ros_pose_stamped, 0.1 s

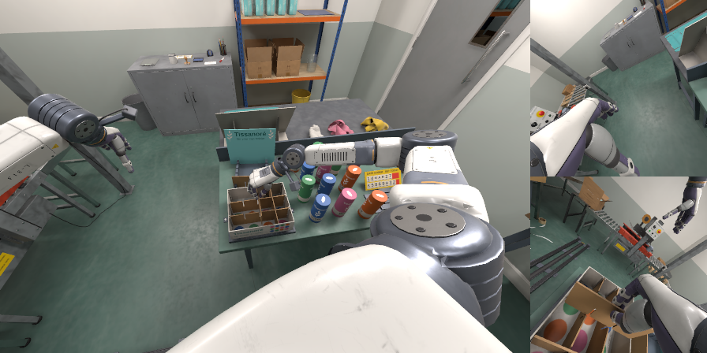R 462 -227 165, 7 10 -99, 42 90 12, 0, tips 15 38 124, 24 52 126, 7 53 125, -10 43 56, -22 42 51. L 692 108 350, 0 0 -100, -100 0 0, 96, tips 15 12 123, 21 -106 124, 4 -106 125, -13 -107 122, -28 -104 102. Base. Camera 115 -41 735, 55 -35 -76, -53 -85 0
right_pose: {position: {x: 0.4618, y: -0.2275, z: 0.1652}, orientation: {x: 0.218, y: 0.974, z: 0.055, w: 0.022}}
right_gripper: {position: 0.0000}
right_thumb: {thumb_x: 0.0152, thumb_y: 0.0384, thumb_z: 0.1239}
right_index: {index_x: 0.0240, index_y: 0.0519, index_z: 0.1260}
right_middle: {middle_x: 0.0066, middle_y: 0.0527, middle_z: 0.1248}
right_ring: {ring_x: -0.0099, ring_y: 0.0427, ring_z: 0.0556}
right_little: {little_x: -0.0220, little_y: 0.0416, little_z: 0.0506}
left_pose: {position: {x: 0.6917, y: 0.1077, z: 0.3498}, orientation: {x: -0.707, y: 0.707, z: 0.000, w: 0.000}}
left_gripper: {position: 0.0960}
left_thumb: {thumb_x: 0.0151, thumb_y: 0.0120, thumb_z: 0.1231}
left_index: {index_x: 0.0211, index_y: -0.1056, index_z: 0.1242}
left_middle: {middle_x: 0.0040, middle_y: -0.1062, middle_z: 0.1253}
left_ring: {ring_x: -0.0126, ring_y: -0.1069, ring_z: 0.1215}
left_little: {little_x: -0.0282, little_y: -0.1044, little_z: 0.1022}
base: {forward: 0.0000, left: 0.0000, turn_left: 0.000}

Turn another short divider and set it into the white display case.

right_pose: {position: {x: 0.4614, y: -0.2276, z: 0.1537}, orientation: {x: 0.217, y: 0.974, z: 0.052, w: 0.026}}
right_thumb: {thumb_x: 0.0164, thumb_y: 0.0470, thumb_z: 0.1208}
right_index: {index_x: 0.0227, index_y: 0.0467, index_z: 0.1244}
right_middle: {middle_x: 0.0059, middle_y: 0.0497, middle_z: 0.1235}
right_ring: {ring_x: -0.0100, ring_y: 0.0429, ring_z: 0.0554}
right_little: {little_x: -0.0214, little_y: 0.0412, little_z: 0.0510}
left_pose: {position: {x: 0.6918, y: 0.1076, z: 0.3498}, orientation: {x: -0.707, y: 0.707, z: 0.000, w: 0.000}}
base: {forward: 0.0001, left: 0.0002, turn_left: 0.000}
